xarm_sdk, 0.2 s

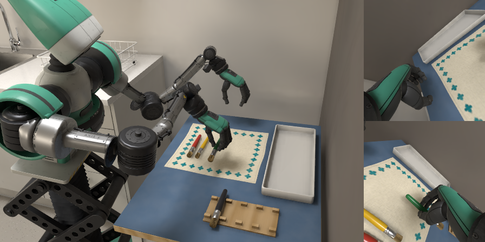R 510 117 74, 0 0 -100, 100 -5 0, 12, tips 16 32 125, 21 60 126, 4 59 124, -13 55 121, -27 57 110. L 553 377 110, -1 0 -100, -98 18 1, 44, tips 15 -18 124, 21 -76 125, 4 -76 125, -12 -77 122, -28 -79 109. Base. Camera 605 -842 705, -19 85 -49, 98 19 -6
right.set_servo_cartesian([510.4, 117.2, 74.0, -179.9, -0.1, 87.2])
right.set_gripper_position(106)
right.move_thumb(15.7, 32.5, 124.7)
right.move_index(20.7, 59.7, 126.1)
right.move_middle(4.1, 59.1, 124.5)
right.move_ring(-12.6, 55.2, 121.5)
right.move_little(-27.5, 56.7, 109.6)
left.set_servo_cartesian([552.7, 376.9, 110.3, 179.6, 0.1, -100.2])
left.set_gripper_position(386)
left.move_thumb(15.2, -17.8, 124.1)
left.move_index(21.0, -76.3, 125.4)
left.move_middle(4.1, -76.3, 125.3)
left.move_ring(-12.4, -77.0, 121.7)
left.move_little(-27.6, -79.3, 109.3)
base.move(0.0, 0.0, 0.0)

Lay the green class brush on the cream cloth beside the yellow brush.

right.set_servo_cartesian([489.2, 182.8, 73.5, -180.1, -0.3, 87.3])
right.set_gripper_position(0)
right.move_thumb(16.3, 46.5, 120.8)
right.move_index(20.8, 51.0, 123.6)
right.move_middle(4.2, 57.7, 124.4)
right.move_ring(-11.9, 53.0, 121.2)
right.move_little(-27.4, 56.7, 109.6)
left.set_servo_cartesian([552.6, 377.0, 110.7, 179.6, 0.0, -100.2])
left.set_gripper_position(388)
left.move_thumb(14.8, -17.0, 124.2)
left.move_index(20.9, -76.1, 125.4)
left.move_middle(4.1, -76.1, 124.8)
left.move_ring(-12.4, -77.2, 121.6)
left.move_little(-27.5, -79.2, 109.3)
